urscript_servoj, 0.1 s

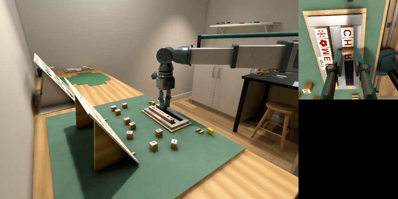R joints 55 88 123 127 0 -88 35, 461 -578 62, 0 0 -100, -100 0 0, 21. Torso joints 641. Base. Camera 899 -44 370, -51 -77 -38, -83 55 -1
servoj([0.9535, 1.5409, 0.123, 0.127, 0.0018, -1.5419, 0.6154])
rq_move(199)
set_torso([0.641])
set_base([0.000, 0.000, 0.0000])

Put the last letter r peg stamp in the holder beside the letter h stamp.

servoj([0.9560, 1.5326, 0.124, 0.129, 0.0018, -1.5336, 0.6129])
rq_move(223)
